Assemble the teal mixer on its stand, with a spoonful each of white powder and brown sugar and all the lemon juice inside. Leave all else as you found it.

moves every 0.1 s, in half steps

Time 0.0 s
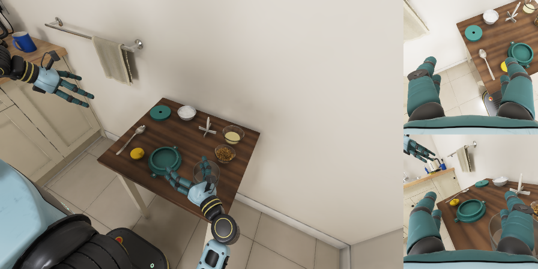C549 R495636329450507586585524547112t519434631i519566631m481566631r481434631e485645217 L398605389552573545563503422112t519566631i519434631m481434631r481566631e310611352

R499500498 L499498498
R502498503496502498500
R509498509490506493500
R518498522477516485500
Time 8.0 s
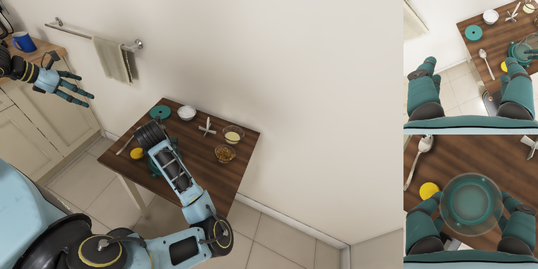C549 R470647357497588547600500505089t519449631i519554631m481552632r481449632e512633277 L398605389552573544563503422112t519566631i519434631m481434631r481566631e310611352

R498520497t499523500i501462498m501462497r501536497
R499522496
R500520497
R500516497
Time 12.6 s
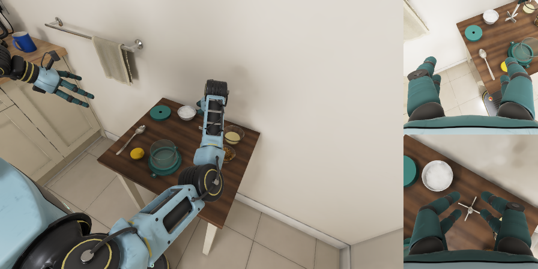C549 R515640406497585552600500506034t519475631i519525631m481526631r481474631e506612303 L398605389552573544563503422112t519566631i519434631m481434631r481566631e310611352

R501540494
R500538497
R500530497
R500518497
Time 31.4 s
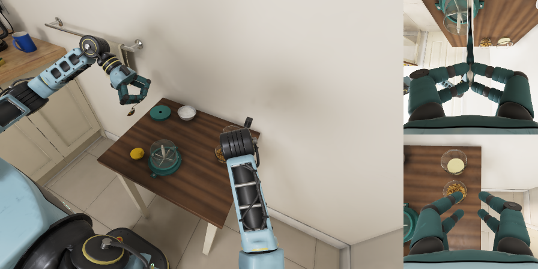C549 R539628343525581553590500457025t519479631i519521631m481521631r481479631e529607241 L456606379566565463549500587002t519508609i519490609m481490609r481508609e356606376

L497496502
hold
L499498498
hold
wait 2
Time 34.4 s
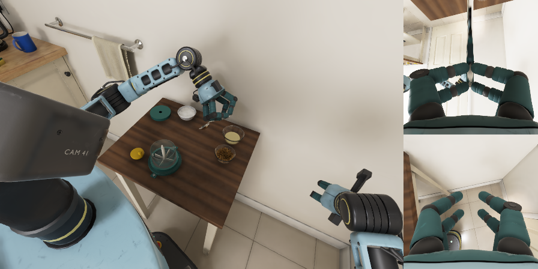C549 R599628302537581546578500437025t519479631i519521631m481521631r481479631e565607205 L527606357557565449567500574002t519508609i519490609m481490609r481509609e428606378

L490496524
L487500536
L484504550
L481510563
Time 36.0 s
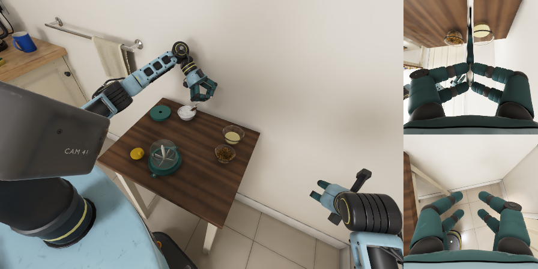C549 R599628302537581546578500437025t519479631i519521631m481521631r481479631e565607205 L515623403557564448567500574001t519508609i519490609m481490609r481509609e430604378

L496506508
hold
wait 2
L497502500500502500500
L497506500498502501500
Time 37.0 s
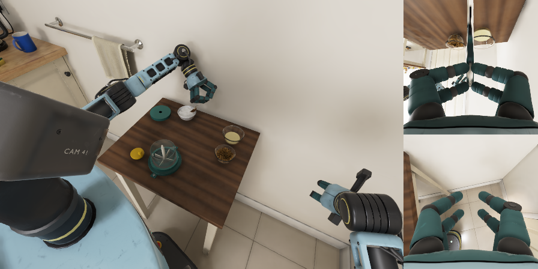C549 R599628302537581546578500437025t519479631i519521631m481521631r481479631e565607205 L514628404554564445569503572001t519508609i519490609m481490609r481509609e434603377

L496536498501504504500
L496534498503502505500
L494532499507500507500
L494532499509500509500
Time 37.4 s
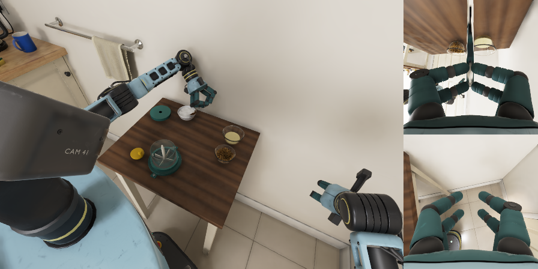C549 R599628302537581546578500437025t519479631i519521631m481521631r481479631e565607205 L514634404551566445571504571001t519508609i519490609m481490609r481509610e435604376

L496532501511500512500
L496532501512500514500
L497532500513500515500
L499534498517500517500
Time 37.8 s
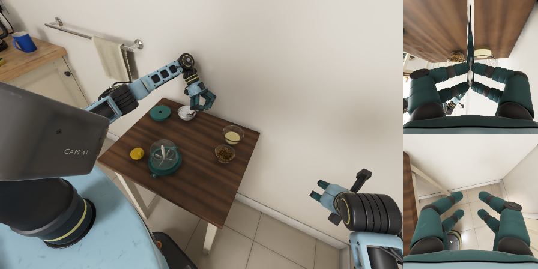C549 R599628302537581546578500437025t519479631i519521631m481521631r481479631e565607205 L514640405546574450570505571001t519508609i519490609m481490609r481509610e436605376

L499536496519500521500
L499540496523500525500
L499540496524500527500
L500540497526500526500
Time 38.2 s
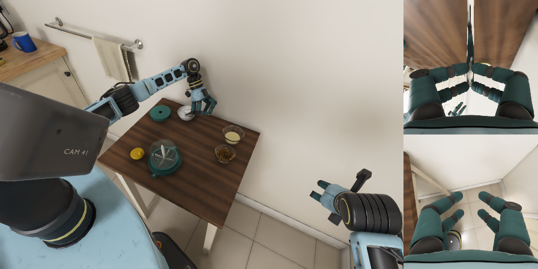C549 R599628302537581546578500437025t519479631i519521631m481521631r481479631e565607205 L514648404534585460569506572002t519508609i519490609m481490609r481509610e437605376

L502538496526500526500
L501536494523500525500
L501532494522500524500
L501528494521500522500i500508495
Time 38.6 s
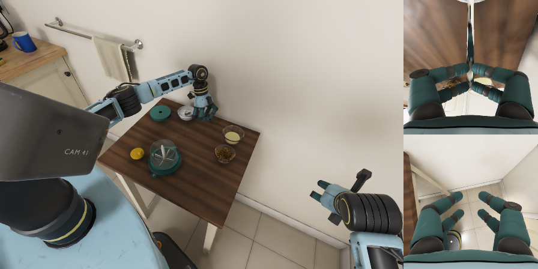C549 R599628302537581546578500437025t519479631i519521631m481521631r481479631e565607205 L514655404520594473569506573002t519508609i519490609m481490609r481509610e440605375

L503522493519500521500
L503520493518500519500
L504518492518500519500
L504516492518500519500
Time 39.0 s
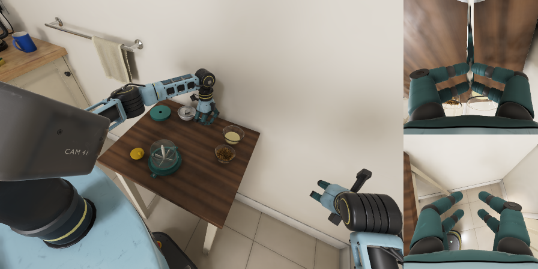C549 R599628302537581546578500437025t519479631i519521631m481521631r481479631e565607205 L515659404508598484568506573002t519508609i519490609m481490609r481509610e444605374

L503514493517500520500
L504514495515500518500
L502514496515500518500
L500512497516500516500
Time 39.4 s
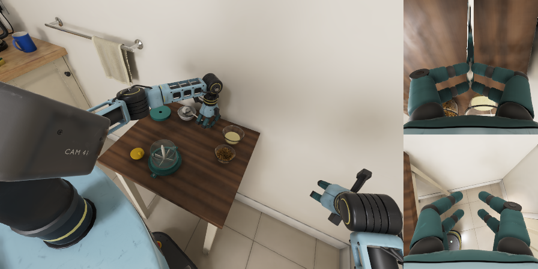C549 R599628302537581546578500437025t519479631i519521631m481521631r481479631e565607205 L515662403496600494567507574002t519508609i519490609m481490609r481509610e449604371

L498510497516500516500
L498508497516500516500
L496508498517500517500
L496506501517500517500
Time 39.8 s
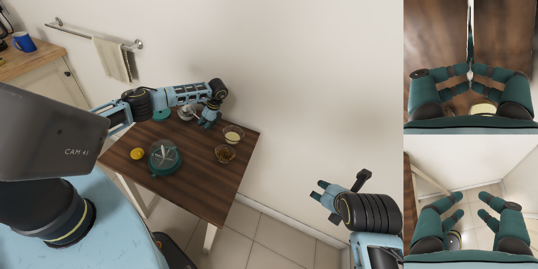C549 R599628302537581546578500437025t519479631i519521631m481521631r481479631e565607205 L515664403487599504566506574002t519508609i519490609m481490609r481509610e453604369

L494506502515500518500
L494504502513500515500
L494502502511500512500
L494500502507500507500
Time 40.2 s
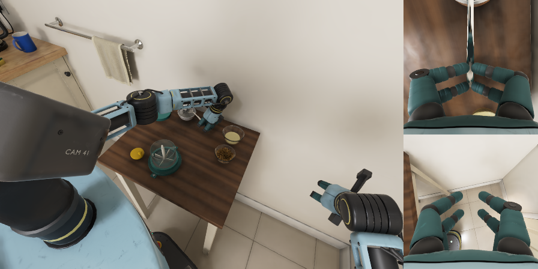C549 R599628302537581546578500437025t519479631i519521631m481521631r481479631e565607205 L515665404477597512566506575002t519508609i519490609m481490609r481509610e457603366

L494500499505500504500
L494500499
hold
hold
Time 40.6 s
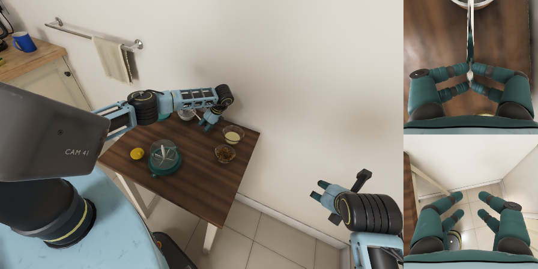C549 R599628302537581546578500437025t519479631i519521631m481521631r481479631e565607205 L514665404476596514566506575002t519508609i519490609m481490609r481509610e458603366

hold
hold
hold
L496498498r500493495
hold
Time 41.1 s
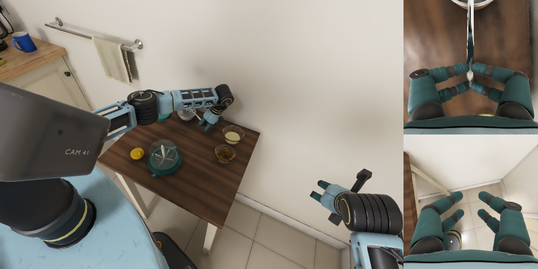C549 R599628302537581546578500437025t519479631i519521631m481521631r481479631e565607205 L514665404476596514566506575002t519508609i519490609m481490609r481509610e458603366

hold
L494498499
hold
hold
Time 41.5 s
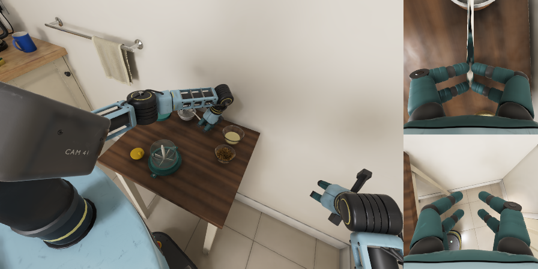C549 R599628302537581546578500437025t519479631i519521631m481521631r481479631e565607205 L514665404476596514566506575002t519508609i519490609m481490609r481509610e457603366

L495494493
L492490486500502500500
L492484474
L487480460500504500500
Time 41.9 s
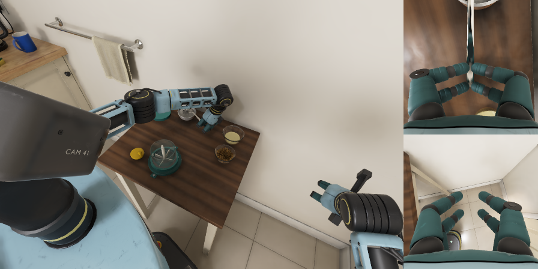C549 R599628302537581546578500437025t519479631i519521631m481521631r481479631e565607205 L513663401476596514566506575002t519508609i519490609m481490609r481509610e455603368

L482474444498506501500
L479470429497506500500
L476468414497508500500
L474468404497508500500
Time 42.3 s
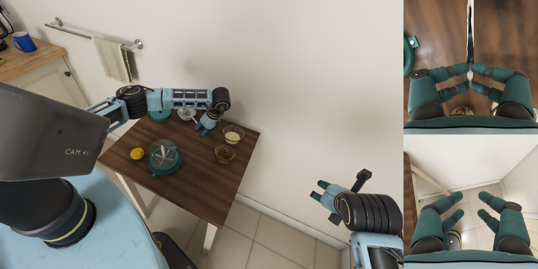C549 R599628302537581546578500437025t519479631i519521631m481521631r481479631e565607205 L510658389477596515570505572001t519508609i519490609m481490609r481509610e447603372

L473470396498510501500e474480516
L472474395498508501500e480466514
L472476395498508501500e488456511
L469480394496508501500e493456507
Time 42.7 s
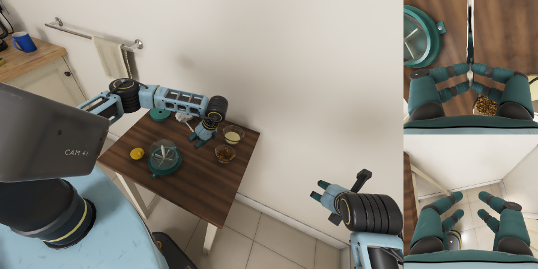C549 R599628302537581546578500437025t519479631i519521631m481521631r481479631e565607205 L506654370479596516573505568001t519508609i519490609m481490609r481509610e442599375

L471480393496510501500e498458504
L469482394496508501500
L471484393497508502500e515474497
L471484393497508502500e520476491
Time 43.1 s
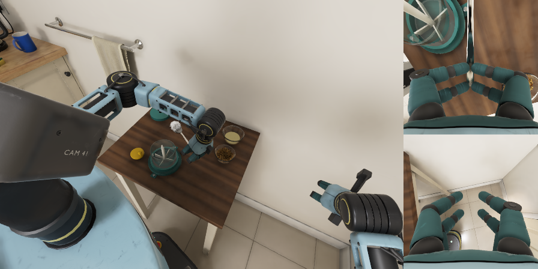C549 R599628302537581546578500437025t519479631i519521631m481521631r481479631e565607205 L501651352479596516577506564001t519508609i519490609m481490609r481509610e443593375

L471488393498510501500e526478489
L471490393497510500500
L472492398494508499500
L474494404493508497500
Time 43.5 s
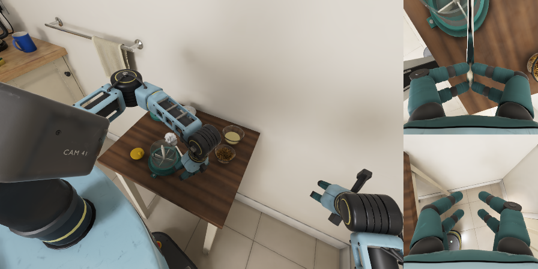C549 R599628302537581546578500437025t519479631i519521631m481521631r481479631e565607205 L496649334481597516581506559001t519508609i519490609m481490609r481509610e447590373

L478492417489506495500
L483490431484506492500
L486484449479504488500
L489478466474504484500
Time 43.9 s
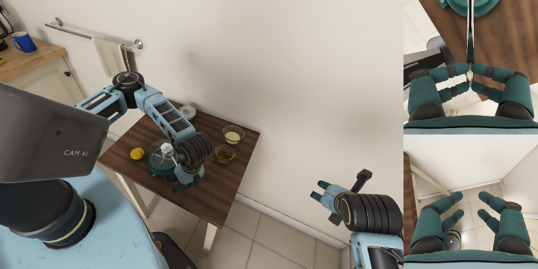C549 R599628302537581546578500437025t519479631i519521631m481521631r481479631e565607205 L494647322487599508583506556001t519508609i519490609m481490609r481509610e449591373

L492470481468502479500
L494462495464500477500
L495458503461500476500
L493456507461500476500e414528524
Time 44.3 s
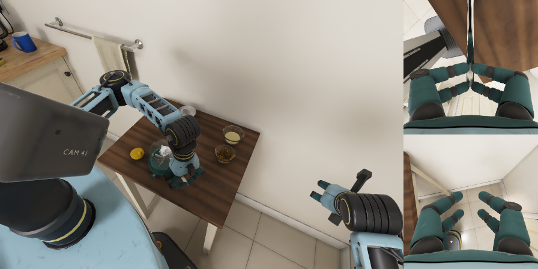C549 R599628302537581546578500437025t519479631i519521631m481521631r481479631e565607205 L493641320501599486584507554001t519508609i519490609m481490609r481509610e437593377

L491456511463500475500
L488456514464500477500
L487456516462500478500
L485458520461500476500
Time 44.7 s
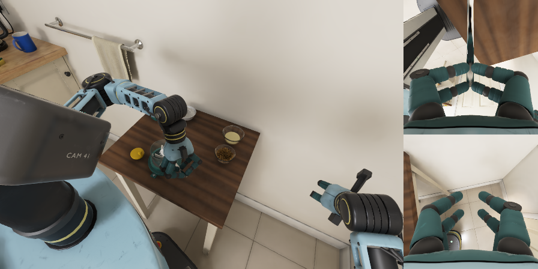C549 R599628302537581546578500437025t519479631i519521631m481521631r481479631e566608205 L492633322515592464585507552001t519508609i519490609m481490609r481509610e421598380

L483458522461500476500
L481460525463500475500
L479462529463500475500
L478464531463500475500
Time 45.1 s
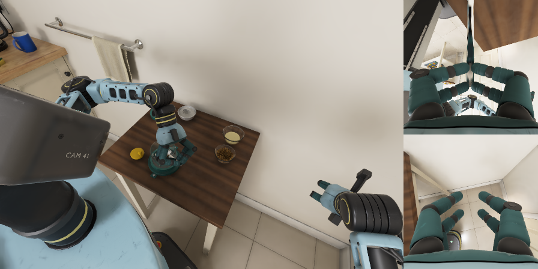C549 R599628302537581546578500437025t519479631i519521631m481521631r481479631e566608205 L489626326528578444586505551001t519508609i519490609m481490609r481509610e405600379

L477466533461500476500i500507496
L474468536461500476500
L473470538461500476500
L472472540463500475500
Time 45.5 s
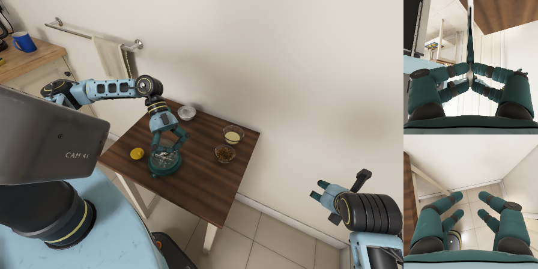C549 R599628302537581546578500437025t519479631i519521631m481521631r481479631e566608205 L485620333538557428587505550001t519508609i519490609m481490609r481509610e390601374

L471476542464500477500
L470478544464500477500
L470480544465500475500e466490480
L472482540468500479500e474490484
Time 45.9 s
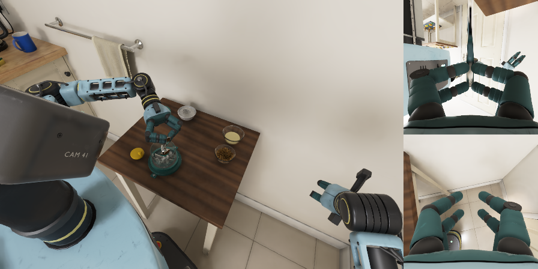C549 R599628302537581546578500437025t519479631i519521631m481521631r481479631e566607205 L481615340545534418587502549001t519508609i519490609m481490609r481509610e381600370

L475488535473500482500
L480492527478500486500
L485494518485500489500
L491496511490500493500
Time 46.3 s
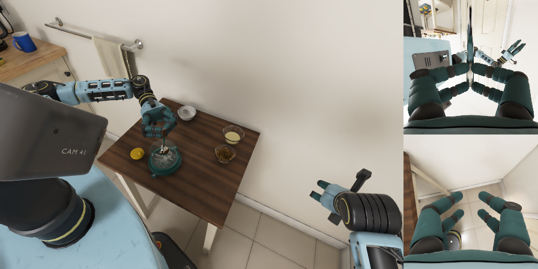C549 R599628302537581546578500437025t519479631i519521631m481521631r481479631e565607205 L477613345548519414587501549001t519508609i519490609m481490609r481509610e378599368

hold
L497498502
hold
hold
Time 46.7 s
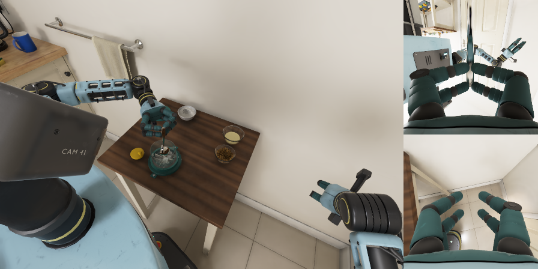C549 R599628302537581546578500437025t519479631i519521631m481521631r481479631e565607205 L477613346548518414587501549001t519508609i519490609m481490609r481509610e378599368

hold
hold
hold
L500500497
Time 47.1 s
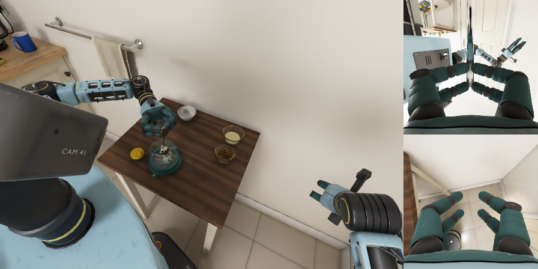C549 R599628302537581546578500437025t519479631i519521631m481521631r481479631e565607205 L477613346548518414587501549001t519508609i519490609m481490609r481509610e378599368

hold
hold
hold
L499496496
L501494494
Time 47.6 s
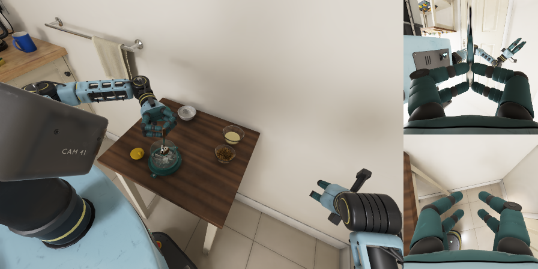C549 R599628302537581546578500437025t519479631i519521631m481521631r481479631e565607205 L477613345548518414587501549001t519508609i519490609m481490609r481509610e378600368

L503486493
L503480493
L501472494
L501470494
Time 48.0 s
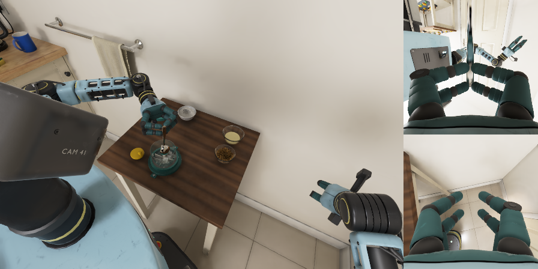C549 R599628302537581546578500437025t519479631i519521631m481521631r481479631e565607205 L478609345548518414587501549001t519508609i519490609m481490609r481509610e379599368

L499472496
L499480496
L499488498
L499494498
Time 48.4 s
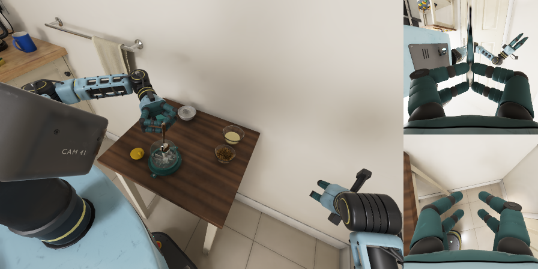C549 R599628302537581546578500437025t519479631i519521631m481521631r481479631e565607205 L478606344548518414587501549001t519508609i519490609m481490609r481509610e379599368

hold
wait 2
L500496497500502500500
L505492497
L517488496503506500500
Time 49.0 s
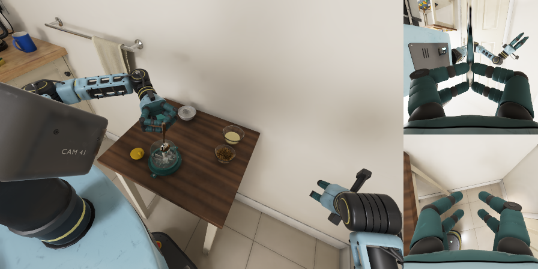C549 R599628302537581546578500437025t519479631i519521631m481521631r481479631e565607205 L479606344547518414588501548001t519508609i519490609m481490609r481509610e379599369

L527488493504508502500
L543488492508512504500
L558492488509514506500
L576496486512518506500
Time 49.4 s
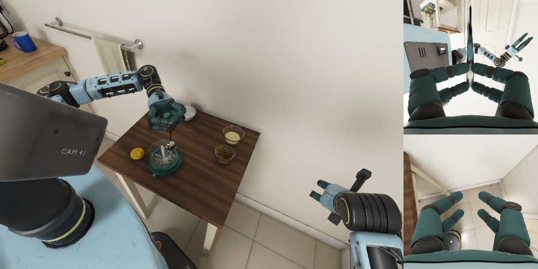C549 R599628302537581546578500437025t519479631i519521631m481521631r481479631e565607205 L485604343541522411591502542001t519508609i519490609m481490609r481509610e389603374

L588502482515520507500
L595510479516522506500
L600516478519524506500
L601522477519524506500
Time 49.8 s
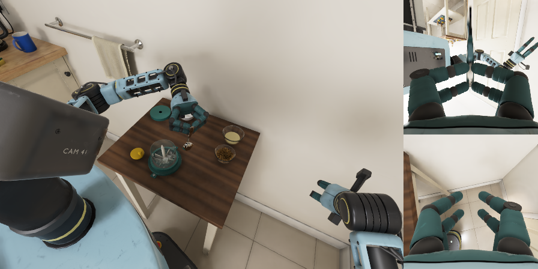C549 R599628302537581546578500437025t519479631i519521631m481521631r481479631e565607205 L501606340527531409596502529001t519508609i519490609m481490609r481509609e413607378

L600526478519524506500e645482493
L597532478518524505500
L594536477520524503500
L587536478520522503500
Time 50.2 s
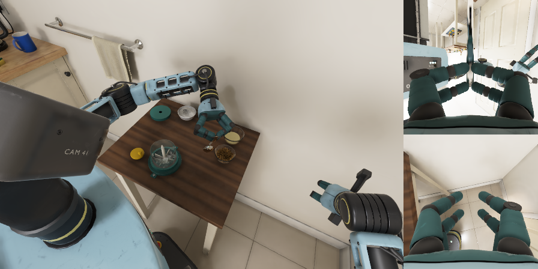C549 R599628302537581546578500437025t519479631i519521631m481521631r481479631e565607205 L519611337511542410599503514001t519508609i519490609m481490609r481509609e438604376

L577534480518520502500
L561530486516518501500
L548526488513514501500
L531520492510510500500i500507494m500509492
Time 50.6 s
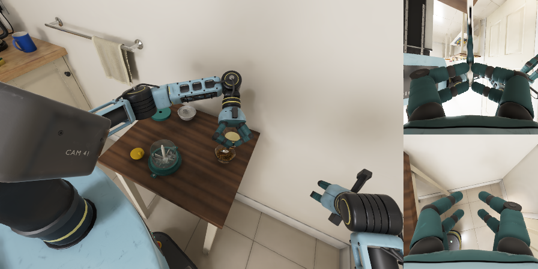C549 R599628302537581546578500437025t519479631i519521631m481521631r481479631e565607205 L531617334499550413600504502001t519508609i519490609m481490609r481509609e456600367

L519514496
L507508500503502498500
L502504499
L497500500502500499500
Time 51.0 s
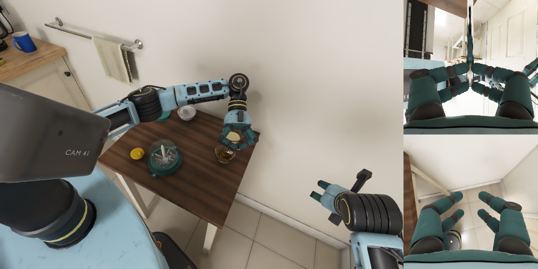C549 R599628302537581546578500437025t519479631i519521631m481521631r481479631e565607205 L534619333497552415600504499002t519508609i519490609m481490609r481509609e460599364

hold
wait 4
L496498501
hold
hold
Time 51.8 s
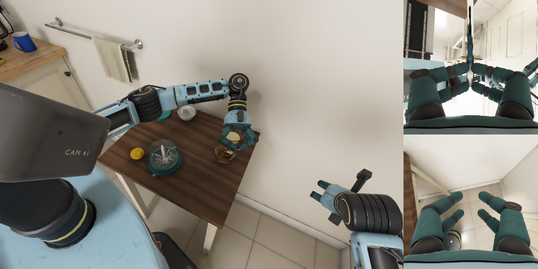C549 R599628302537581546578500437025t519479631i519521631m481521631r481479631e565607205 L534619333497553415600504499002t519508609i519490609m481490609r481509609e460599364

L496502501
L496506501499498498500
L496514501500498497500
L496522501499496496500
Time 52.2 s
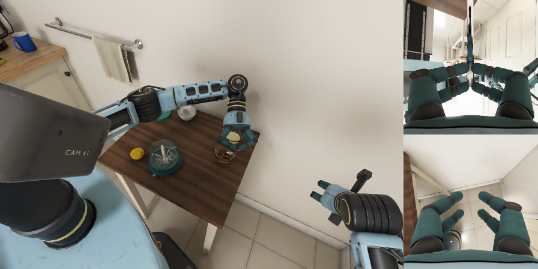C549 R599628302537581546578500437025t519479631i519521631m481521631r481479631e565607205 L534621333499552415600503500002t519508609i519490609m481490609r481509609e460599365

L496528501
L496532501500496497500
L496534501503498498500
L497536500
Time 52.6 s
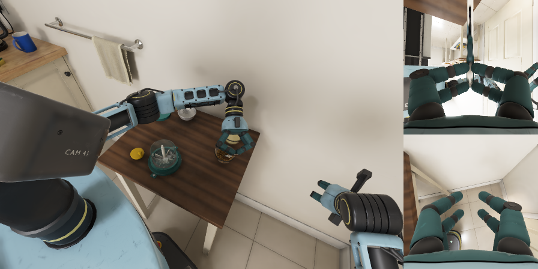C549 R599628302537581546578500437025t519479631i519521631m481521631r481479631e565607205 L534627334501553415600501502002t519508609i519490609m481490609r481509609e458603366

L497536500507500500500
L496534498512500499500
L495534496517500500500
L497534495519500499500
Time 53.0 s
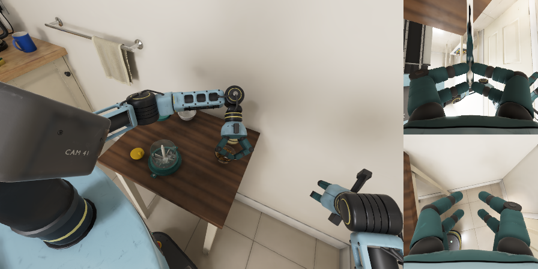C549 R599628302537581546578500437025t519479631i519521631m481521631r481479631e565607205 L534633333501559419600501502002t519508609i519490609m481490609r481509610e457604366

L498534494523500501500i500507496
L498534494526500502500
L497536492528500502500
L496538491530500501500
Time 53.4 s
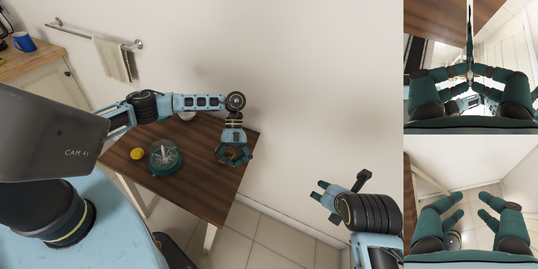C549 R599628302537581546578500437025t519479631i519521631m481521631r481479631e565607205 L534640333500571430600502502002t519508609i519490609m481490609r481509610e457603366

L497538490533500501500
L497538490534500500500
L497538490536500502500
L497536492536500502500
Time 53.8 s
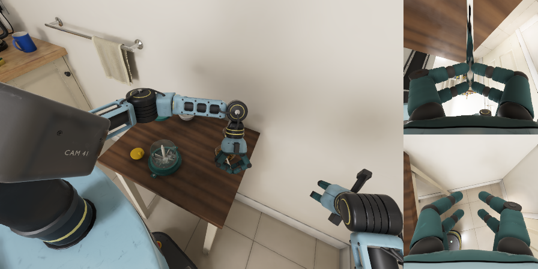C549 R599628302537581546578500437025t519479631i519521631m481521631r481479631e565607205 L534647331499584446600502502002t519508609i519490609m481490609r481509610e457601366

L499532491534500500500
L497530492533500501500
L497526492530500501500
L498522494527500500500
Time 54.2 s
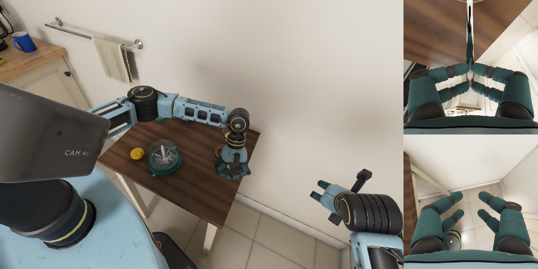C549 R599628302537581546578500437025t519479631i519521631m481521631r481479631e565607205 L534653330498593464600503503002t519508609i519490609m481490609r481509610e459599365

L498520494526500502500
L498518494526500502500
L497518495526500502500
L497518492524500500500
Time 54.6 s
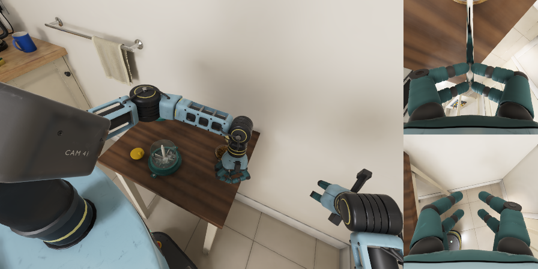C549 R599628302537581546578500437025t519479631i519521631m481521631r481479631e565607205 L534657330498598478600503503000t519506607i519491609m481490608r481509610e461597364

L497516492524500500500
L498516494524500500500t500499500i500506496m500507496r500491493
L498514494523500501500i500506496r500491492
L497514492523500501500m500506497
